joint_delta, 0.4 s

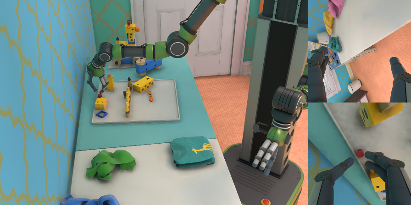R joints 55 28 63 -15 -53 -157, 420 -737 52, 0 0 -100, -29 96 0, 22, tips 0 -20 146, 12 19 146, -12 19 146. L joints 0 6 112 0 -109 0, 600 221 178, 75 0 -66, -66 0 -75, 126, tips 0 75 145, 12 -74 147, -12 -74 147. Torso joints 622. Base. Camera 1478 479 1029, -65 -52 -56, -61 79 -4

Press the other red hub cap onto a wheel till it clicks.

R503498485497522504500t500500499i500500500m500500500 B500500500
